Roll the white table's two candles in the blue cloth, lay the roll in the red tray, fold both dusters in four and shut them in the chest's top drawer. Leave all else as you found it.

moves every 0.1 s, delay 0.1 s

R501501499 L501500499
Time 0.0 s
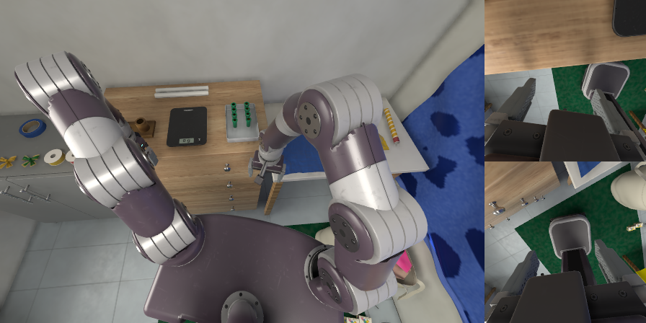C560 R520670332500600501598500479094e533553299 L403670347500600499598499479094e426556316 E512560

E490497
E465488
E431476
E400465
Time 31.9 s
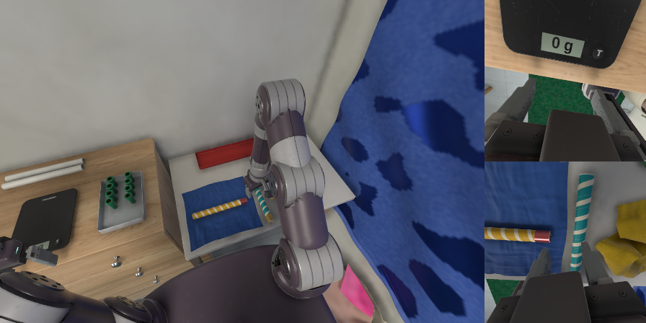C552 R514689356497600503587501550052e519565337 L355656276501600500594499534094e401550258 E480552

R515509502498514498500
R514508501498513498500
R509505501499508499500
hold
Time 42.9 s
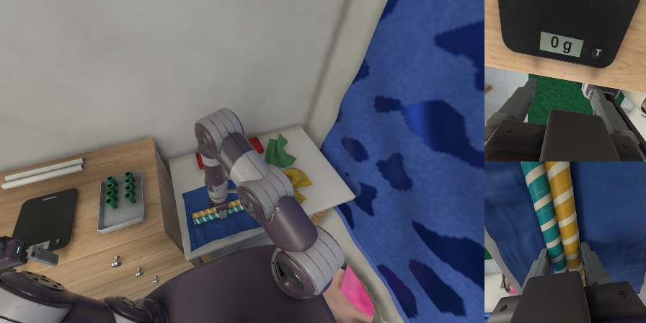C552 R477702341499600500469500595067e488577328 L358656276501600500594499535091e403549258 E480552

R504474499500504500500 L536498504
R506474499500506500500 L537499505500501500497
R507483498500509500500 L538500506
R508494498500511500496 L539500506500501500497
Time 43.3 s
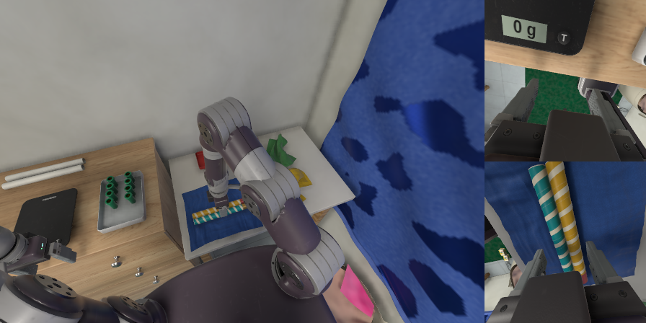C552 R478691340499600500478499597067e491568325 L373655279500600499594500534086e412545258 E480552

R509499498499513500500 L539500507
R510499498500514500500 L541500508501500500496
R512499498500514500500 L543500509
R513499497500514500497 L544500509500501499497
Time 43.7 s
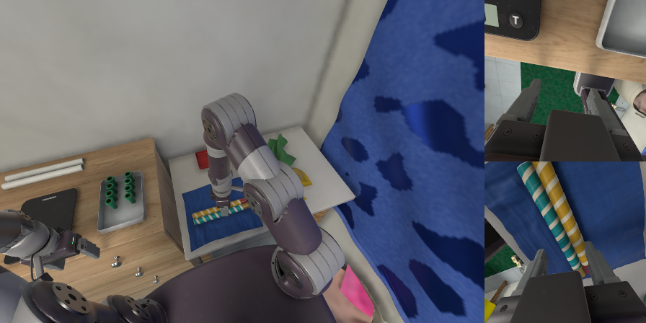C552 R482691340499600500497500600063e493567326 L390655282499600500594501534079e422541258 E480552

R513500497500515499500 L544500511500501499500
R514500496500515499497 L545501512501501499495
R515500496500515500500 L547501514
R516500496500516500496 L550501515500500499496
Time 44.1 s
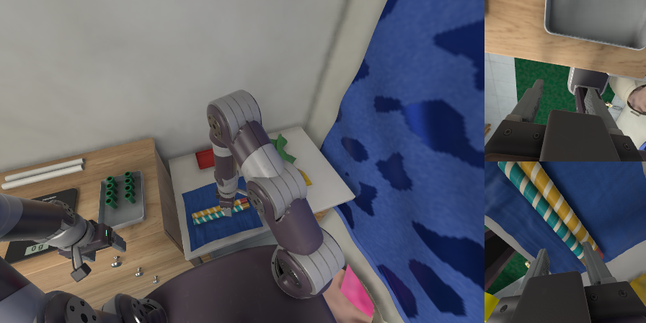C552 R488690338500600500520500598057e496565327 L408655288499600500595501532071e432539258 E480552

R516500495500517500500 L552502516
R515500494500516500500 L553503516501500499495
R514500494500516500500 L554504517
R513501494500516500497 L553504517501500498495
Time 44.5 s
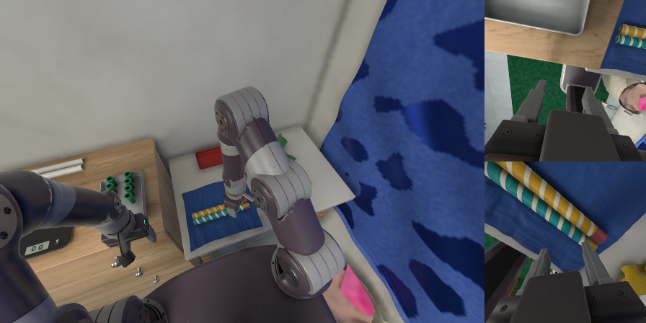C552 R494690337500600500543500590053e499564328 L430656294498600500595502533062e440539260 E480552

R513501493500516500500 L550504516
R511501492500516500496 L547505515500500498496
R509501492500516501500 L542506514
R508502492500516501500 L537508512501500498496
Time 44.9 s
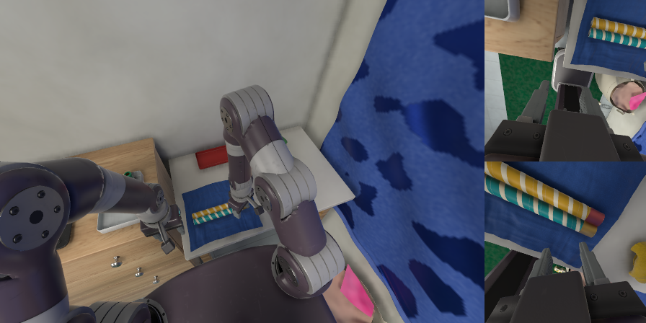C552 R498690334500600501561499579046e501564328 L447657300498600499595502533053e445540265 E480552

R507503491499515500500 L532513512
R506503492499514500500 L527520512500500499497
R506504492500514500500 L522530514
R506505492500513500497 L518538514500500499497
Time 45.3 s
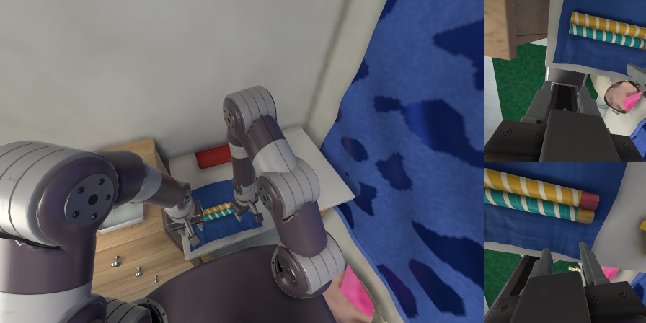C552 R501691331499600500577501564046e502564329 L460664306499600499594501533046e452544273 E480552

R505506491500513500500 L513542511e515527537
R505506491500513500500 L507540507e511527532
R504506491500512500500 L503538503e508527527
R504506491500512500500 L500537501
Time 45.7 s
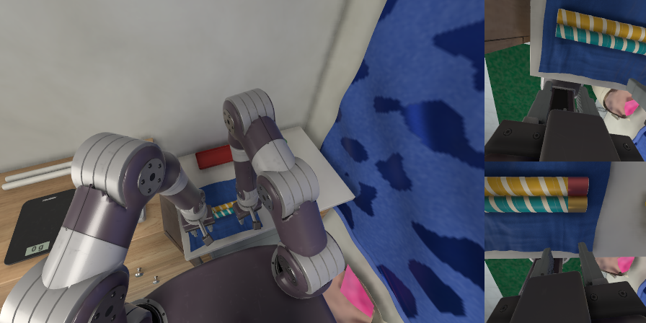C552 R503693327499600500588501547043e502567330 L464681310499600499594501533043e458556288 E480552

R504505491500512500500 L500536501
R503505492500510500500 L500533500
R502504495500506500500 L500521499
Re531500442
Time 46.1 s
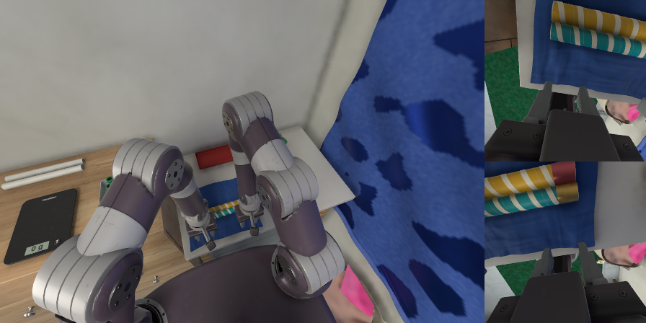C552 R505695324499600500595501532043e501569331 L464695310500600499595501533043e461570298 E480552

Re532499441 L499501499
Re531498441
Re531498441
Re531498441
Re531498441
Re531498441
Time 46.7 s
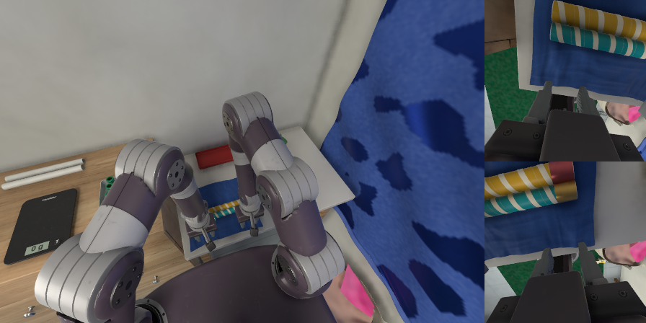C552 R505695324499600500595501532043e501569331 L464695310500600500595500533043e461570298 E480552

Re531498441
R499500499e531498441 L500501499
Re531498441 L500502498
Re531498441
Re531498441 L500501499
Re531498441
Re531498441
Re531498441
Re531498441
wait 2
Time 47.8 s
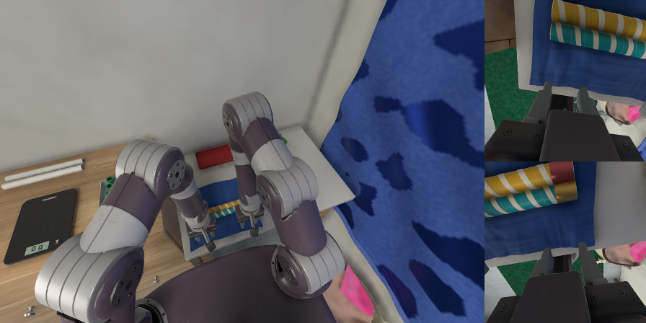C552 R505695324499600500595501532043e501569331 L464695310500600500595500533043e461570298 E480552

L500501499
R500505499 L500505499
R500510499500500500497 L500510498
R500513499 L499513498501501500500
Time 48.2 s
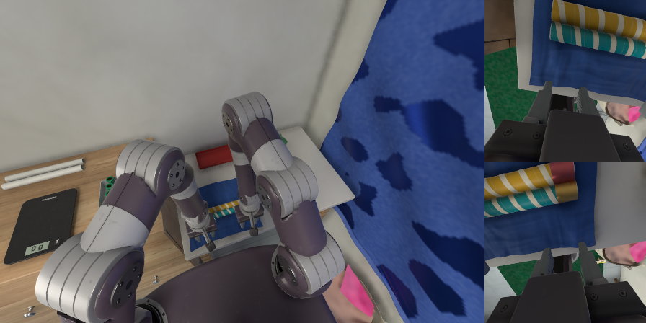C552 R505696324499600500595501532043e501571332 L464697310500600499595501533043e461572299 E480552

R500514498 L499514498501501500497
R500514499501500499500 L500514497
R500514499 L500514497
R500513498 L500513498
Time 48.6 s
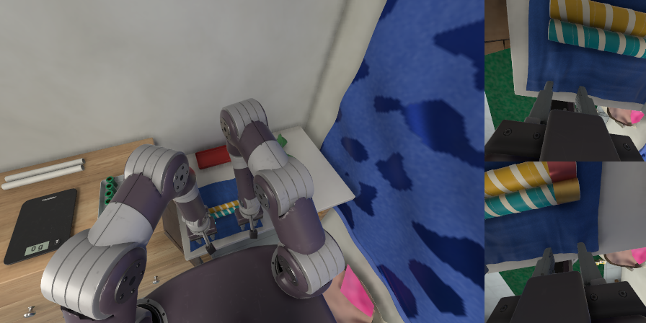C552 R505702324500600500595500532040e498578334 L464702309500600500595500532040e462577300 E480552

R499511499 L499511498
R500507499 L500507499501500500500
hold
L500500499
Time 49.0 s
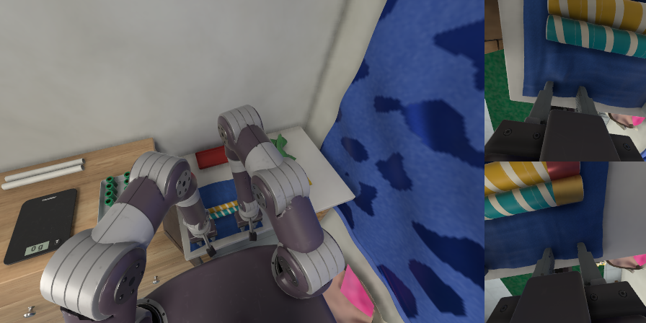C552 R505706324500600500595500532040e498581335 L464706309500600500595500532040e461580299 E480552

hold
hold
R500502499 L500502499
L500503499
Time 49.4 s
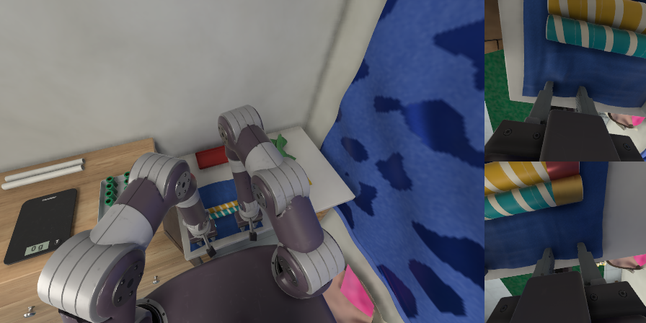C552 R504706324500600500595500532040e498581335 L464706309500600501595500532040e461580299 E480552

R500502500
hold
hold
hold
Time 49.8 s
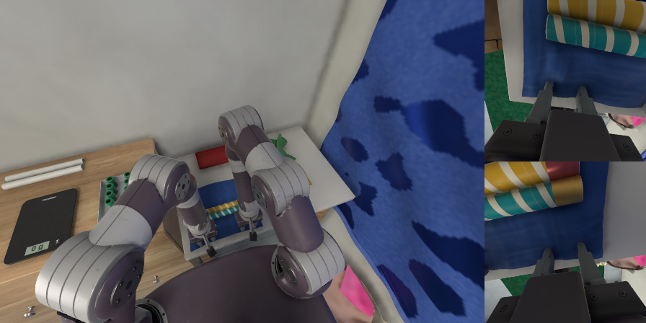C552 R504706324500600500595500532040e498581336 L464706309500600500595500532040e461580299 E480552

hold
hold
R500503499
Le501499505
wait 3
L500502499
R500504499500500500493 L500503500500500500494
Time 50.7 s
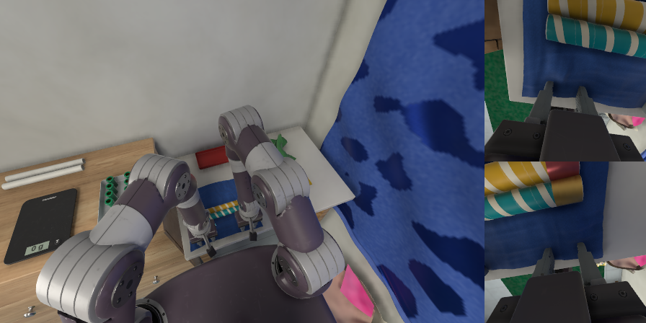C552 R504706324500600500595500532040e498581336 L464706309500600500595500532040e461580299 E480552

R499504499 L501503500
R498504499500500499494 L502503500500500500494
R497504499 L503503500
R498504498500500500494e497501498 L503503500501500500494e503500505
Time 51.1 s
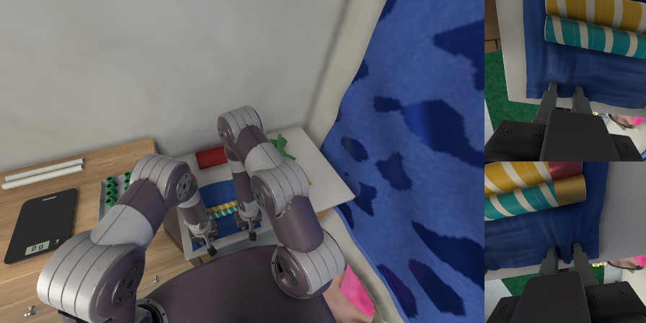C552 R504706324500600500595500532027e497581335 L464706310500600500595500532028e462581299 E480552

R497504498e497502499 L503503500
R498504498500500500495 L503503500500500500494
R497504498 L503503500
R498504498500500500494e497502498 L502503500500500500494e503500505
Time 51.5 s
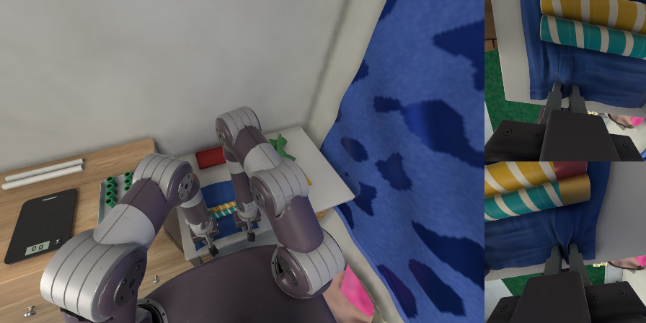C552 R503706324500600500595500532016e496581335 L466706310500600500595500532016e463581300 E480552

R497504498e496502499 L503503500e503500505
R498504498500500500497e497502499 L503503500501500500497e503500503
R497504498e497501498 L503503500e502501501
R497504498500500500495e497501498 L502503500500500500495e502501501
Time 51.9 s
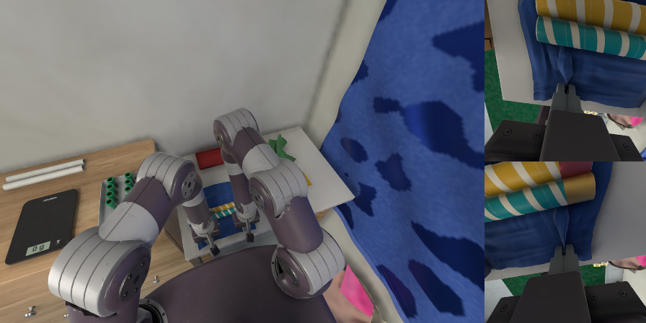C552 R502707324500600501595500532005e495582334 L467707310500600500595500532005e464581301 E480552

R497504498e498502498 L503503500e503500502
Re496501499 L503503500
R498504499
hold
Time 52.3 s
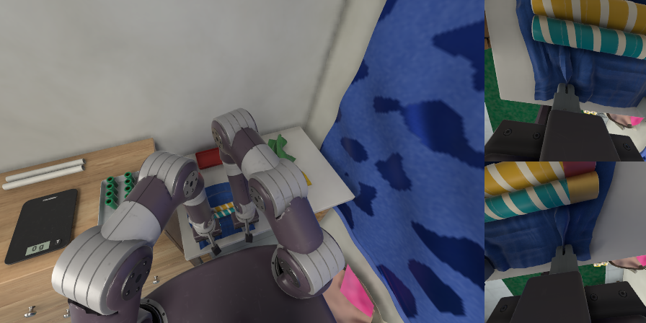C552 R501706323500600500595500532002e494581333 L467707310500600500595500532002e464581301 E480552

hold
hold
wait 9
Re503500492
hold
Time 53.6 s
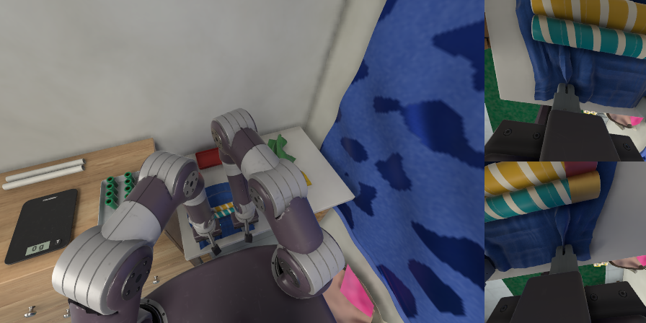C552 R501706323500600500595500532002e494581333 L468707310500600500595500532002e465581301 E480552

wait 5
R500505499
hold
hold
hold
R500504499 L500502500
R499499500499500499500 L500497500
R499492500 L500490501499500499500
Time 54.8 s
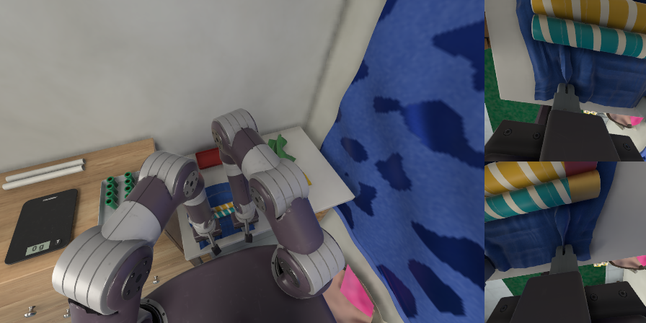C552 R501706323500600500595500532002e494581333 L468707310500600500595500532002e465581301 E480552

R499487501498499500500 L499486501
R499485502498499500500 L498486502498500499500
R498486503498500499500 L498487503498500499500
R497486505498500499500 L498486505497500499500
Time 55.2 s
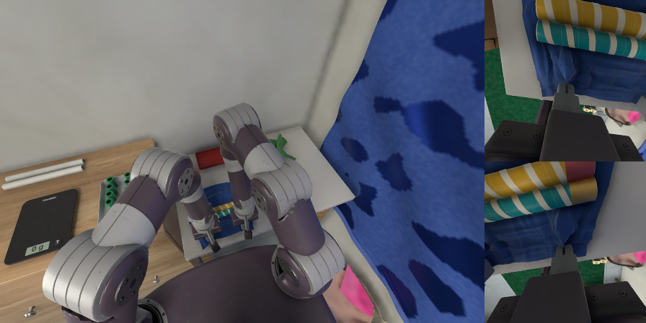C552 R500701324501600498594500533002e497574330 L467701311501600498595500532002e462575299 E480552

R496486508497500499500 L497486507497500499500
R496486509496500498500e516485482 L496486509496500499500e497482521
R496488511496500498500e512488488 L496487511496500499500e501488520
R495489510495500500500 L495489511495500499500
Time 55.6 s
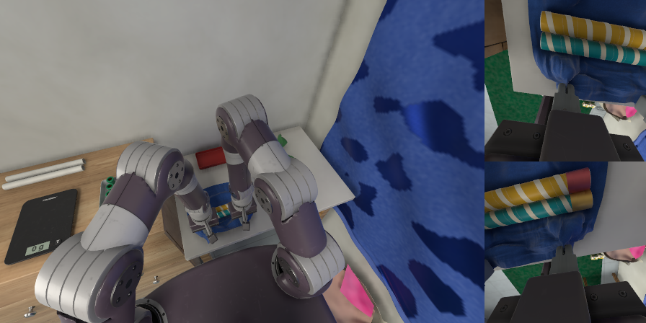C552 R499694328504600494594499533002e501567326 L466694315503600493595500532002e460569303 E480552

R495492514495500499500 L494492514495500498500
R494495516495500498500 L493495515495500498500
R493496516495500498500 L493496516495500498500
R494498516495500498500 L493498517495500499500
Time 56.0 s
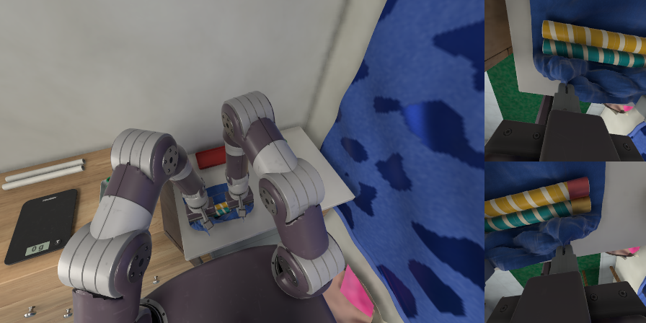C552 R497691333505599487594500533002e502567328 L464691320505599487595499532002e457569304 E480552

R494501516496500498500 L494501516496500499500
R494504515496500498500 L494504515496500499500
R494506514496500499500 L495506514497500499500
R495508513497500499500 L495507513497500499500
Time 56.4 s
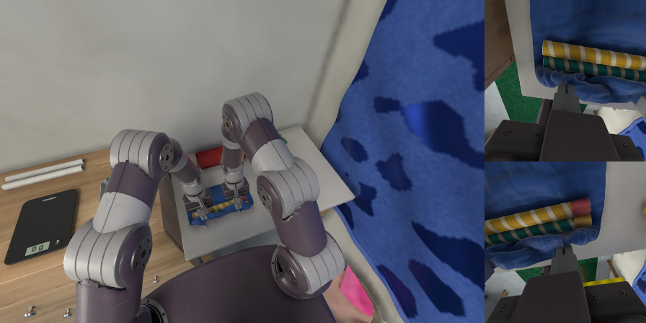C552 R494691341508597479594500533002e501571332 L461691328507597479595500532002e453574309 E480552

R496509512497500499500 L496508512497500499500
R496508511497500499500 L496508511497500499500
R496509510497500499500 L496509510497500499500
R496509508497500499500 L496509509497500499500
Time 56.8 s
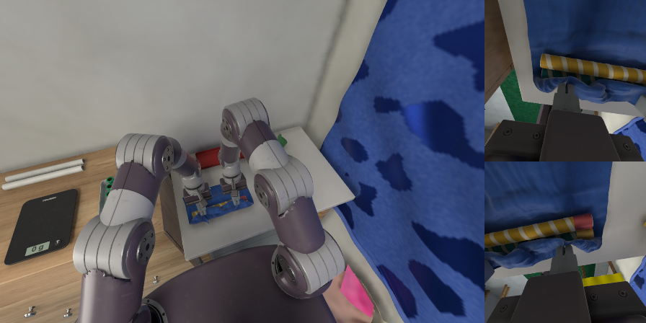C552 R492694347509596473594500533002e500578336 L459694334509596474595500532002e451581313 E480552

R498506504 L498506505498500499500
hold
L500501498
hold
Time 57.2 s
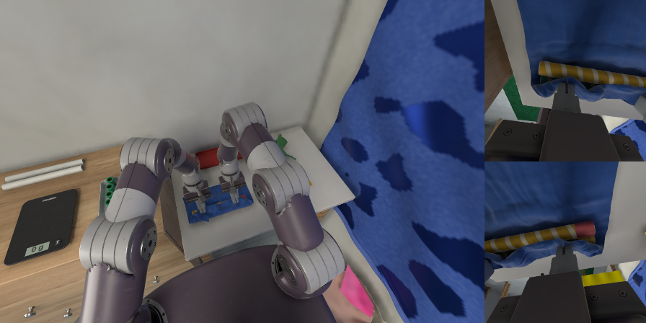C552 R491696348510595471594500533002e500580336 L459696336510595471595500532002e450583314 E480552

hold
hold
R499500500
hold
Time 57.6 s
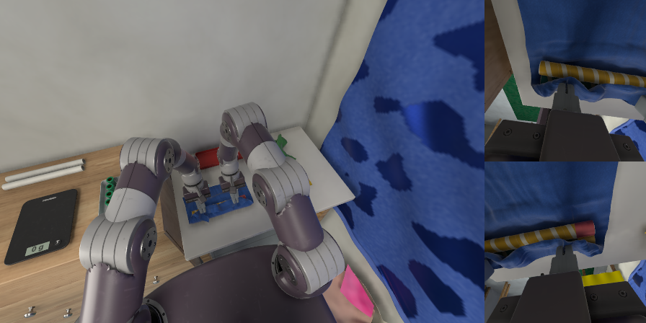C552 R491696348510595471594500533002e500580337 L458696336510595471595500532002e450583314 E480552

hold
hold
R503500503500500499523 L495500500500500500523
R506499506500500499536 L491499501500500500536
R505495508 L490495502
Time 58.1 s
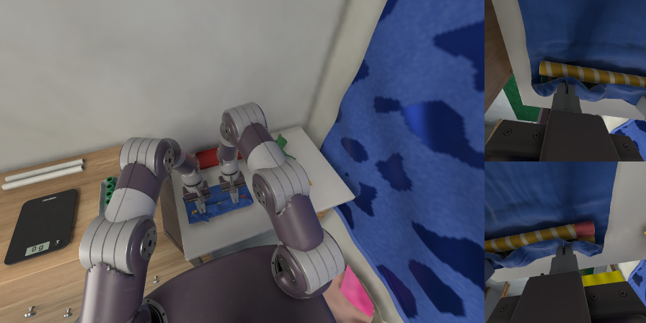C552 R492695350511595471594499533026e501580337 L457696336510595471595500532032e449583314 E480552

R504491508500500501509 L492491503500500500509
R502488505503500501500 L495488503503500501500
R501487502506500502505 L498487501506500502505
R500487499507500502500 L500487498507500503500
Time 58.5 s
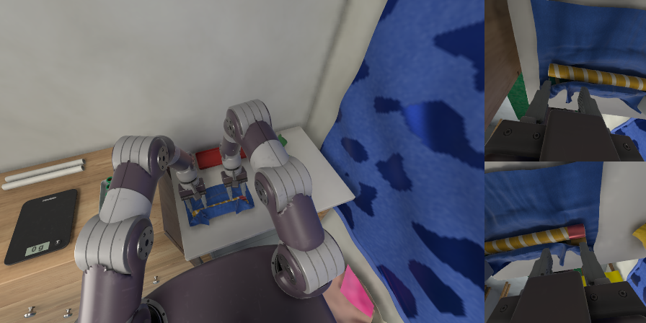C552 R494692352510596473595500533047e503577336 L454692337510596473595499532047e447581313 E480552

R501488497508500503504 L501488497508500503505
R501489495508500503500 L501489496508500503500
R502490494507500502500 L502489495507500502500
R501494496 L501494495504500501500
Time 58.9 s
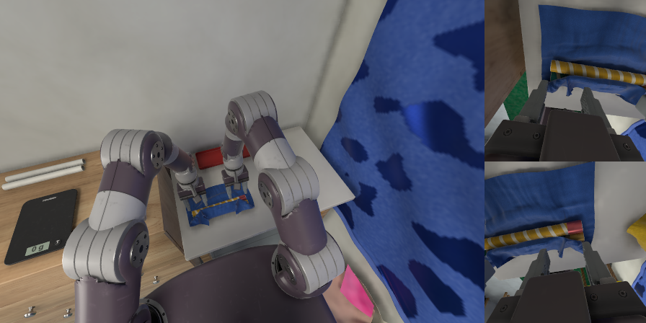C552 R494686352506599484595500533056e504569332 L454687337506599484595500532057e449572308 E480552

hold
R500501499500500500500
hold
hold
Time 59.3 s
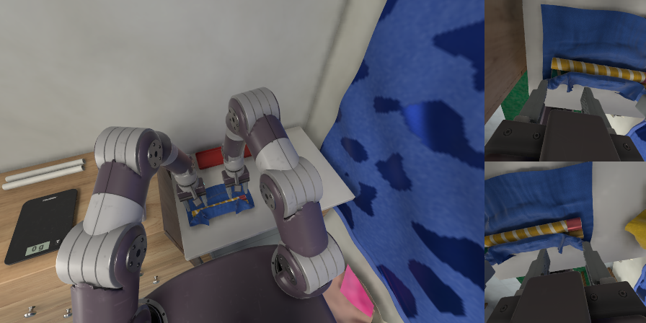C552 R494685351505599487595500533056e505566330 L455685336505599487595500532057e449569306 E480552

hold
L500500499
hold
R500500499
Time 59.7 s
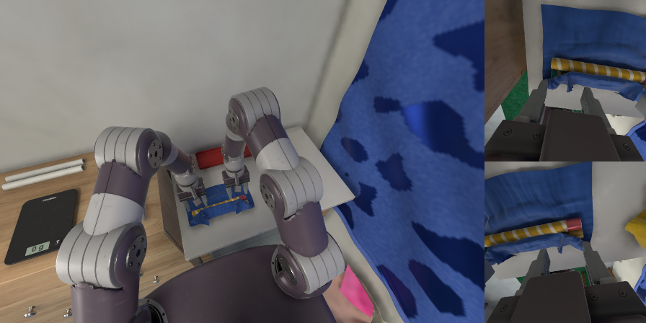C552 R494685351505599487595500533056e505566330 L455685336505599487595500532057e449569306 E480552

hold
hold
hold
R501502490502500501497 L504502491502500501497
R502504482504500501494 L508504483504500501493
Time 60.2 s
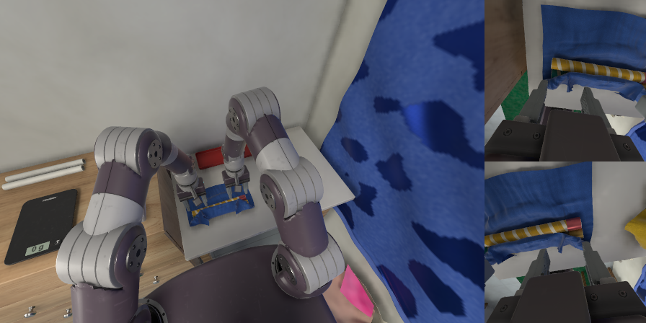C552 R494685351505599487595500533056e505566330 L455685336505599488595500532057e449569306 E480552

R502506478505500502500 L511506480505500501500
R502508479505500502496 L510507481505500502496
R501510482505500502500 L509510484505500502500
R500512485505500502497 L507513487505500501500
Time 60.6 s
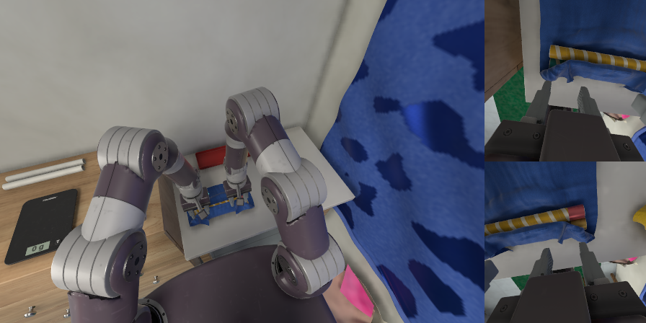C552 R495687342502600494595500533046e504564327 L459687328502600495595500532046e453567304 E480552

R500515488504500501500 L506515490504500501500
R500518492503500501500 L505517493503500501497
R499521494 L503521494
R499523496 L502524496501500500500
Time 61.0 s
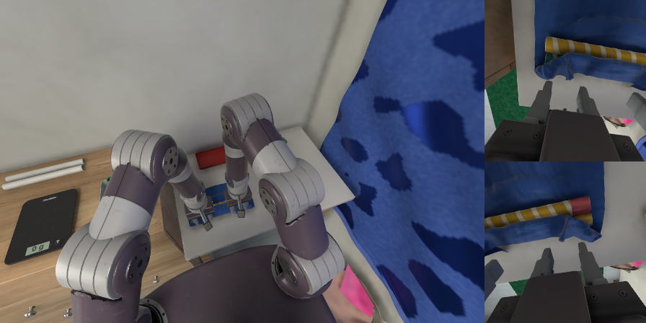C552 R495694338500600500595500533043e501568327 L461694325500600500595500532043e457569304 E480552

R499522498e497519503 L501523498e502510506
R500520498e499518501 L501521499e503515511
R500518499 L500519499
R500516500 L500517500
